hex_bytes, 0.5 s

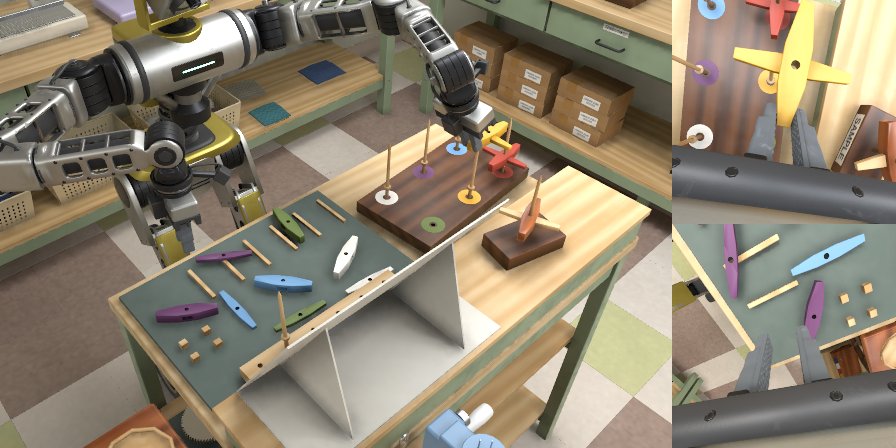R -274 809 859, 0 100 -1, 48 0 -88, 27. L 274 745 1078, 32 91 27, 65 0 -76, 17. Base. Camera 964, 0 67 74, 100 0 0

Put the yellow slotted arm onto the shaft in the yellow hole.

800800800800800800C248888468D285A80273BFF6800800800
